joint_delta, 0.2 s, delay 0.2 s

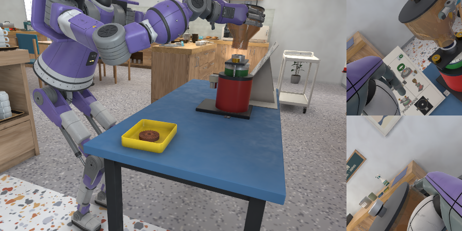R joints 105 20 -55 88 -137 37 -71, 677 103 1099, 18 97 -17, 98 -18 0, 96, tips 15 -17 121, 21 110 122, 4 109 123, -13 109 120. L joints 117 59 -46 105 75 -96 29, 542 277 1062, 0 0 -100, -99 15 0, 28, tips 15 -17 124, 15 -77 125, 6 -44 74, -10 -40 66. Torso joints 314. Base. Camera 844 -873 1057, -38 86 -34, 91 42 4

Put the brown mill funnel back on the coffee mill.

R486501499505489492502500t499520504i500475505m500488502r500492502 L500500500501500500500499t500500500i500499500m500500500r500500500 B500500500
